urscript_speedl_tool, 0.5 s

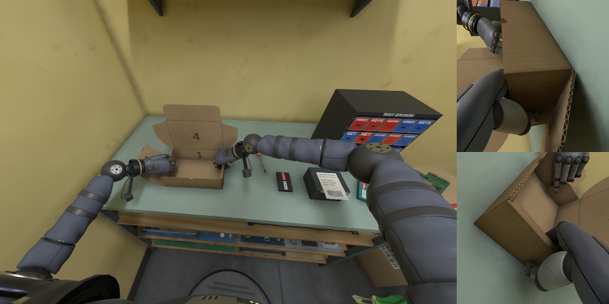R -19 552 438, 0 96 28, -100 -2 6, 4, tips 15 40 121, 20 59 124, 5 59 124, -13 61 121, -27 61 110. L -260 538 443, 9 65 75, -99 9 4, 0, tips 15 -41 123, 17 -52 125, 6 -45 63, -10 -43 56, -22 -41 51. Base. Head 7 46. Camera 572, 0 72 70, 100 0 0

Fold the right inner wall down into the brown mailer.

speedl(in_tool([0.006, 0.000, 0.000, 0.04, -0.61, -0.02]), a=5) # right
rq_move(255) # right
set_thumb([-0.002, -0.022, 0.012]) # right
set_index([0.001, 0.011, 0.005]) # right
set_middle([-0.001, 0.004, 0.003]) # right
set_ring([0.000, 0.000, 0.000]) # right
set_little([0.000, -0.002, 0.000]) # right
speedl(in_tool([-0.009, -0.003, -0.004, 0.00, 0.03, 0.00]), a=5) # left
rq_move(255) # left
set_thumb([-0.006, 0.034, 0.024]) # left
set_index([-0.013, -0.037, 0.043]) # left
set_middle([0.000, 0.000, 0.000]) # left
set_ring([0.000, 0.000, 0.000]) # left
set_little([0.000, 0.000, 0.000]) # left
set_base([0.000, 0.000, 0.002])
set_head([0.00, 0.00])
